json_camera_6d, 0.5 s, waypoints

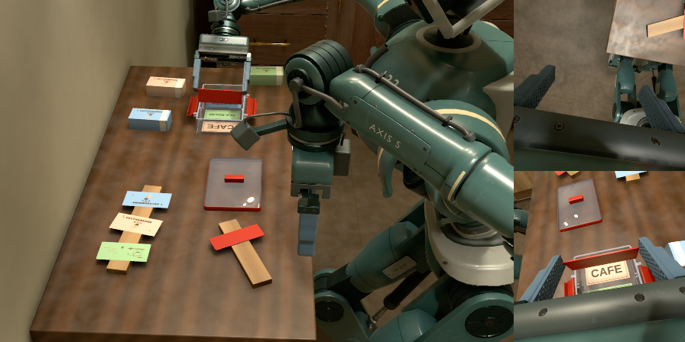R -82 -188 1500, -7 94 -33, -100 -7 2, 98. L 66 57 872, -2 80 60, 9 -60 80, 110. Base. Camera 849, 1 -80 -60
{"right": {"position": [-0.082, -0.188, 1.500], "rotation": [0.003, -0.326, -0.945, -0.998, -0.065, 0.019], "gripper": 0.098}, "left": {"position": [0.066, 0.057, 0.872], "rotation": [-0.996, -0.063, 0.060, 0.086, -0.596, 0.798], "gripper": 0.110}, "base": [0.000, 0.000, 0.000]}

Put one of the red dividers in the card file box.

{"right": {"position": [-0.082, -0.189, 1.518], "rotation": [0.057, -0.312, -0.948, -0.995, -0.091, -0.029], "gripper": 0.096}, "left": {"position": [0.066, 0.058, 0.872], "rotation": [-0.996, -0.063, 0.060, 0.086, -0.596, 0.798], "gripper": 0.110}, "base": [0.000, 0.000, 0.000]}
